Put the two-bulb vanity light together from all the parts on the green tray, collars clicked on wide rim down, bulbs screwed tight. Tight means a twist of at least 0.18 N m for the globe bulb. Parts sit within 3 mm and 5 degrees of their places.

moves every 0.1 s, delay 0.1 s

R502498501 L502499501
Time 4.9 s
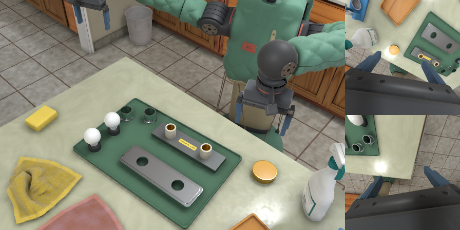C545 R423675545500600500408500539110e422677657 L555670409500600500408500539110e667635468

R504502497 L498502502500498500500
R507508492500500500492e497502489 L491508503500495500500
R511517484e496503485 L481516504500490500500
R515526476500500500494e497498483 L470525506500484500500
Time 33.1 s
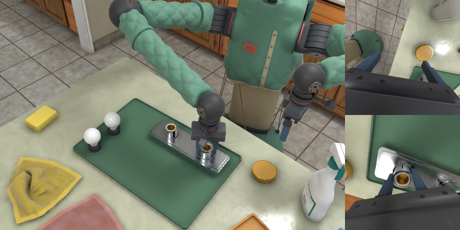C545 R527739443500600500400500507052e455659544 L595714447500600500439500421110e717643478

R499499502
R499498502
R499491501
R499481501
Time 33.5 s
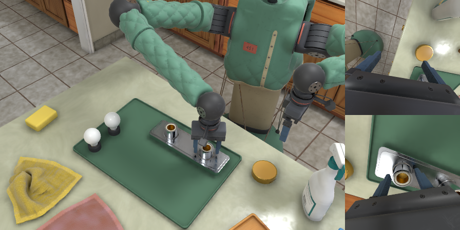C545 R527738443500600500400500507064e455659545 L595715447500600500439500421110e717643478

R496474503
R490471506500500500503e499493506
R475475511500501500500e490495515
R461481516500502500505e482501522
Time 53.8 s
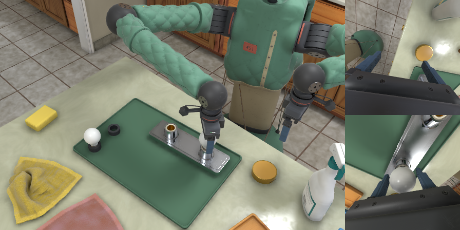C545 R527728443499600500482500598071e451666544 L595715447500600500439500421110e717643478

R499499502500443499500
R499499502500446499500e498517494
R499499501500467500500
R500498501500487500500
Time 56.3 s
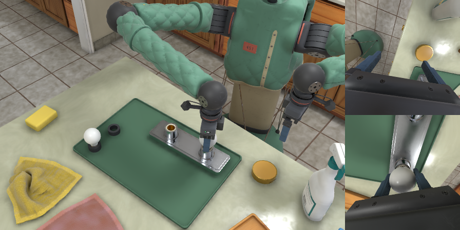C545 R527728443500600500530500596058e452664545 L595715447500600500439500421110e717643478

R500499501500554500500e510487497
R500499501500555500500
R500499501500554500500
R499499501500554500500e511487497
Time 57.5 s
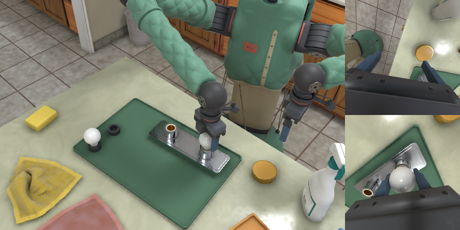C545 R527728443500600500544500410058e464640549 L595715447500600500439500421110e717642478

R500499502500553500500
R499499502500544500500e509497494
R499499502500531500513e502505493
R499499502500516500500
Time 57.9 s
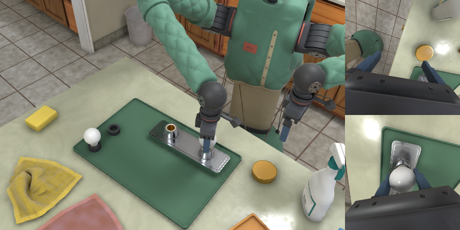C545 R527728443500600500471500404058e470632550 L596715447500600500439500421110e717643478

R499499502500506500500
hold
R500498501500496500500
R500498501500476500500
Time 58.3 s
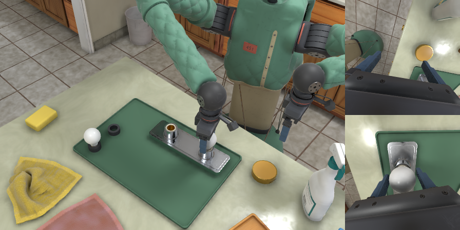C545 R527729443501600500457500410071e470632550 L595715447500600500439500421110e717643478

R500498501500455500500
R499498501500445500500
R499499502499443500500
R499499502499443500500e486527491
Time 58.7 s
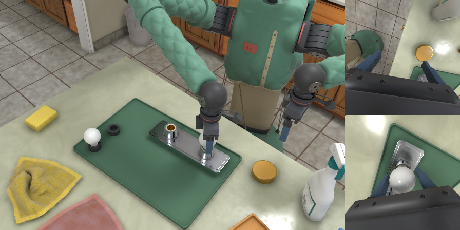C545 R527728443500600501510501400071e465640549 L595715447500600500439500421110e717643478

R499498502500444500500
R501498501500444500500
R500499501500443500500e490526490
R499499501500443500500
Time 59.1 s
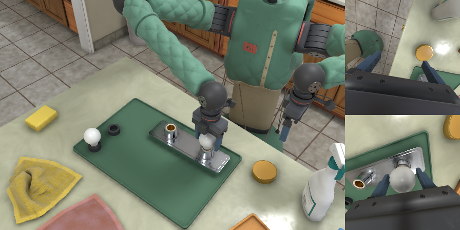C545 R527728443500600500580500441071e459649547 L595714447500600500439500421110e717643478

R499498502500444499500e493523491
R499499502500444499500
R500498502500442500500
R500499501499444500500e496521491
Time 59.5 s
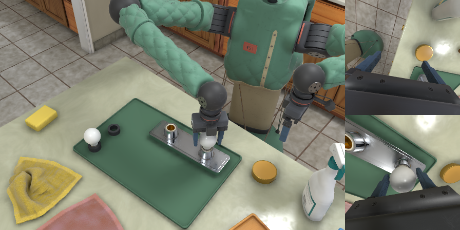C545 R527728443500600501598500520071e454657546 L595715447500600500439500421110e717642478

R500499501500443500500
R499499501500443500500e497519492
R499500502500442500500
R500499501500443499500
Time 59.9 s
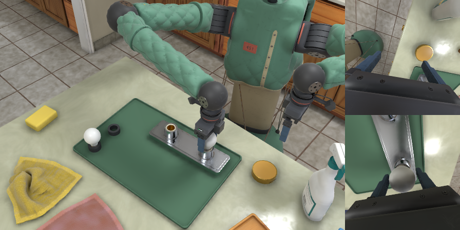C545 R527728443499600501551500586071e452665544 L595715447500600500439500421110e717642478

R500499501500443499500e498518493
R499498501500443500500
R499498502499443500500
R500499502500442500500e498519493
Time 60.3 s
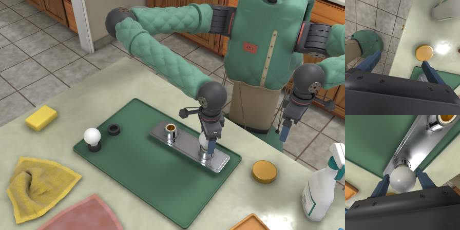C545 R527728443500600500471500596071e450671543 L595715447500600500439500421110e717643478

R499499501500446500500
R500499501500467500500
R500499501500487500500
R500498502
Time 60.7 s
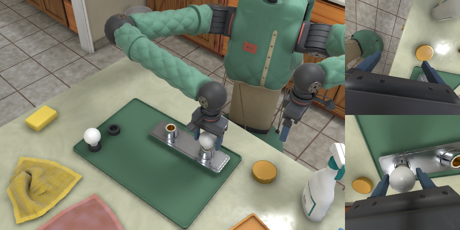C545 R527728443500600500416500554071e448676542 L595715447500600500439500421110e717642478

R500498502500500500469
hold
hold
R499499501
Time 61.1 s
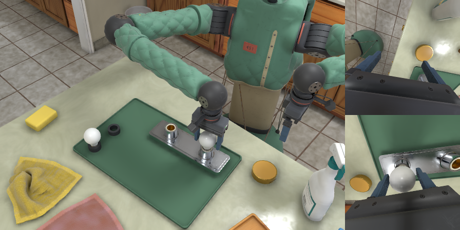C545 R527728443500600500414500552068e448676542 L595715447500600500439500421110e717642478

hold
hold
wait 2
R499499501500522500500e504497497
R499500501500543500500
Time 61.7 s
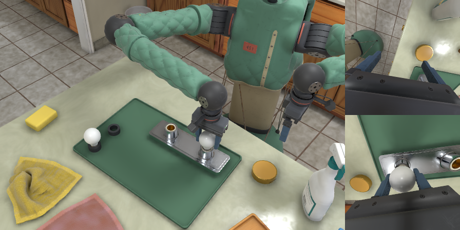C545 R527728443500600500416500555058e448676542 L595715447500600500439500421110e717642478

R499500501500552500500
R499501502500553500500e505491498
R499501502500552500500
R499501502500551500500
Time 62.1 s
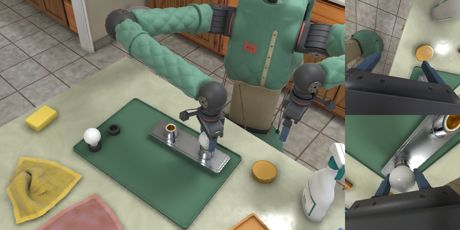C545 R527728443500600500477500597058e450671543 L595714447500600500439500421110e717643478

R499502502500551500500e506493497
R499502502500552500500
R499502502500552500500e508489497
R499503502501552500500
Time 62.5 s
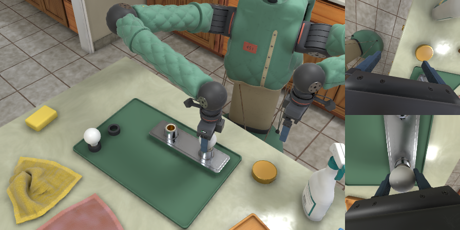C545 R527728443500600500550500587058e451666544 L595715447500600500439500421110e717642478

R499503502501552500500
R499503502501553500500e509490496
R500504502501552500500
R500504503501553500500
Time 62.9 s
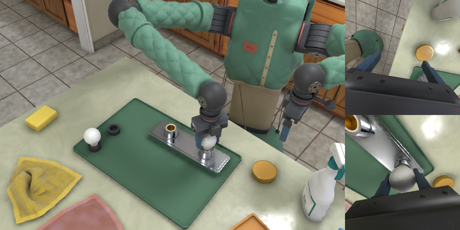C545 R527729443500600500596500528058e453660546 L595715447500600500439500421110e717642478

R500504503501551500500e510489497
R500505503501552500500e511487497
R500505503501551500500e511488496
R500505502501552499500e511489496
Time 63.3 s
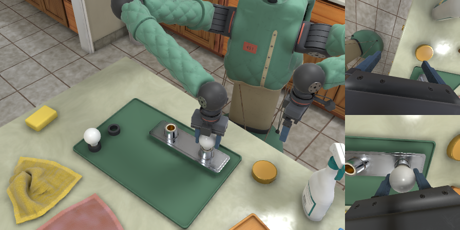C545 R527729443500600500589500455058e457652547 L595715447500600500439500421110e717643478

R500505502501553499500e512488496
R500506502500552500500e513488496
R500506502500546500500e512490496
R500506502500538500500e511492495
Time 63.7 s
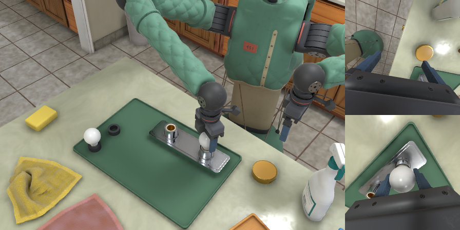C545 R527729443500600500534500406058e461644548 L595715447500600500439500421110e717642478

R500506502500529500500e510495494
R500506502500520500500
R500506502500514500500
R500506502500509500500
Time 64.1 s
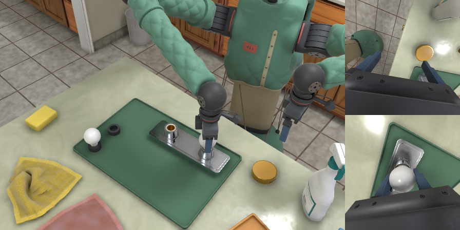C545 R527729443500600500496500400058e465640549 L595715447500600500439500421110e717643478

R500506502500505500500
hold
R501505502500501500500
R501505502500501500500
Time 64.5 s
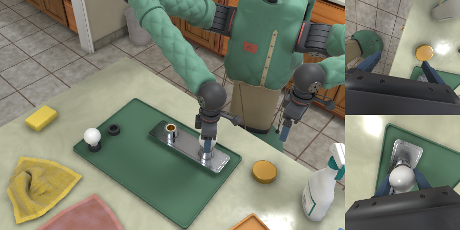C545 R527729443500600500490500401058e466639549 L595715447500600500439500421110e717643478

R500506502500501500500
R500505502500501500500
R500505502500502500500
R499499501500500500500
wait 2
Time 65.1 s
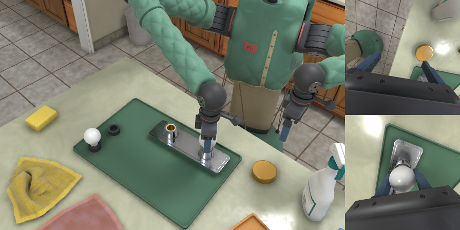C545 R527729443500600500489500401058e466639549 L595715447500600500439500421110e717643478

R500499502
hold
R500499502500500500518
hold
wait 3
